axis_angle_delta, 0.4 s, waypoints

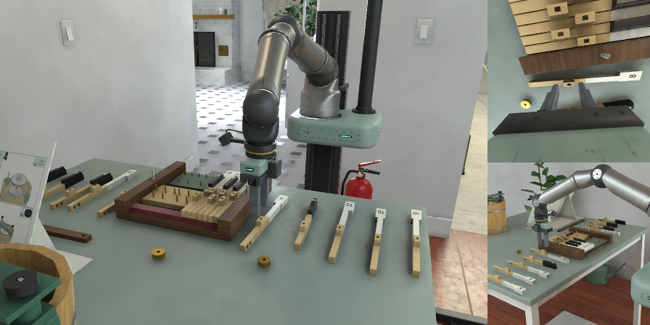R 727 11 64, 0 0 -100, -100 4 0, 38. Base. Camera 1491 281 464, -87 -35 -34, -37 93 0

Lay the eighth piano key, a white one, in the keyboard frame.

position: 0.1 0.0 -3.3; rotation: 0.10 -0.15 -0.98 0.5
base: 0.0 0.0 0.0
